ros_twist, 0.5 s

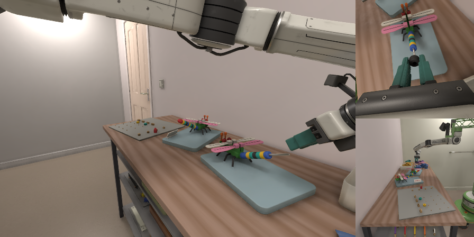R 910 10 169, -3 75 -66, 100 4 0, 21. Base. Camera 522 -272 325, 26 94 -23, 96 -27 -1

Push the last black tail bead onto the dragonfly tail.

twist: {linear: {x: 0.000, y: -0.011, z: -0.024}, angular: {x: 0.12, y: 0.01, z: 0.11}}
gripper: {position: 0.013}
cmd_vel: {linear: {x: 0.000, y: 0.000}, angular: {z: 0.000}}
